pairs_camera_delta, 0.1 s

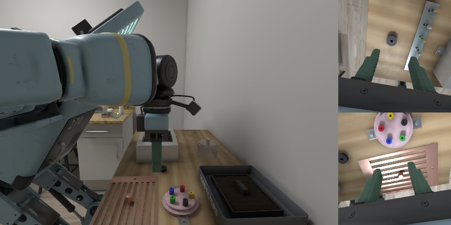R -30 117 388, -2 98 18, 6 18 -98, 46. L -65 15 951, -1 99 17, 5 17 -98, 52. Base. Camera 1093, 2 -98 -18

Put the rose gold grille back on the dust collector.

R: position x=-48 y=+7 z=-3 rotation rx=+0.1 ry=-0.1 rz=+0.5 | L: position x=-2 y=+2 z=+29 rotation rx=+0.3 ry=-0.1 rz=+0.0 | base forward=+0 left=+0 turn_left=+0.0
